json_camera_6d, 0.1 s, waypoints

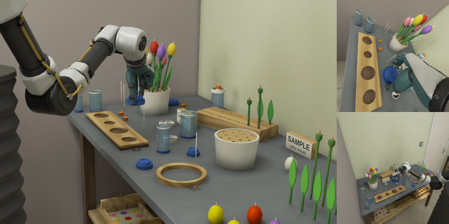R -103 -43 1525, -1 96 29, 17 -28 95, 53, tips 15 12 125, 24 80 125, 6 80 125, -10 42 56, -22 42 51. Base. Camera 523, 1 -96 -29
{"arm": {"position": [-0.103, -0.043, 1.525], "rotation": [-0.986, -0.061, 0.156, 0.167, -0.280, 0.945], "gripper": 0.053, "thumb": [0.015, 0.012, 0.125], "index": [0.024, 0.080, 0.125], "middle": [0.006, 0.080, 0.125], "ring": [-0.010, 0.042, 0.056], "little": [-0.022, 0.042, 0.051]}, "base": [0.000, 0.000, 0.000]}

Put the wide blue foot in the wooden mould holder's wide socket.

{"arm": {"position": [-0.103, -0.044, 1.523], "rotation": [-0.985, -0.065, 0.159, 0.171, -0.281, 0.944], "gripper": 0.038, "thumb": [0.016, 0.023, 0.124], "index": [0.023, 0.074, 0.125], "middle": [0.006, 0.074, 0.124], "ring": [-0.010, 0.041, 0.057], "little": [-0.021, 0.041, 0.052]}, "base": [-0.024, 0.007, 0.061]}
